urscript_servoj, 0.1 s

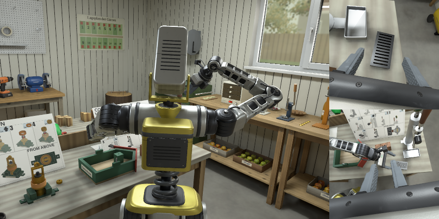R joints 113 56 -67 125 -73 78 30, 367 -106 425, 45 50 -74, 74 -67 0, 28. L joints 55 29 -74 106 -128 52 12, 455 -44 90, 33 -61 -72, -88 -48 0, 82. Torso joints 477. Base. Camera -903 16 672, 96 0 -26, 1 -100 4
servoj([1.9719, 0.9795, -1.1664, 2.1767, -1.2826, 1.3653, 0.5169]) # right
rq_move(190) # right
servoj([0.9652, 0.5040, -1.2910, 1.8445, -2.2337, 0.9158, 0.2076]) # left
rq_move(65) # left
set_torso([0.477])
set_base([0.000, 0.000, 0.0000])

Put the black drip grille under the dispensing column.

servoj([0.9284, 0.4583, -1.3125, 1.7628, -2.2710, 0.8649, 0.1844]) # left
set_base([0.000, 0.000, 0.0002])
